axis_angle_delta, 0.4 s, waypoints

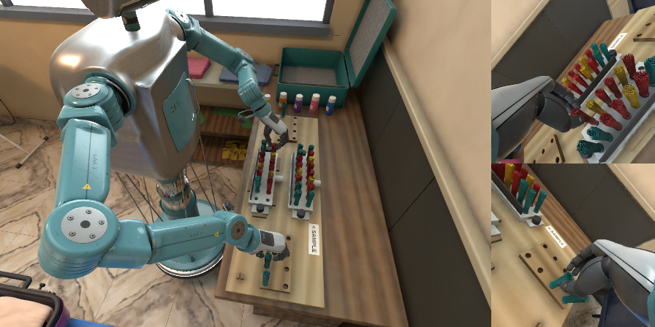R 461 -340 915, 0 0 -100, 98 22 0, 23, tips 16 27 124, 21 65 125, 4 65 125. L 434 81 939, 0 0 -100, -98 19 0, 13, tips 15 -31 124, 21 -59 125, 4 -59 125. Base. Camera 454 -644 1628, -12 66 -74, 98 17 -1

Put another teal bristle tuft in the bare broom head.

right position: 0.0 0.0 -0.4; rotation: -0.67 -0.37 -0.64 0.3; gripper: 1.0; thumb: 0.0 0.6 0.0; index: 0.0 -0.8 0.0; middle: 0.0 -0.8 0.0
left position: 0.0 0.0 -1.2; rotation: -0.23 -0.52 -0.82 0.7; gripper: 0.0; thumb: 0.1 -1.6 -0.5; index: -0.1 1.1 -0.4; middle: 0.1 0.5 -0.2
base: 0.0 0.0 0.0
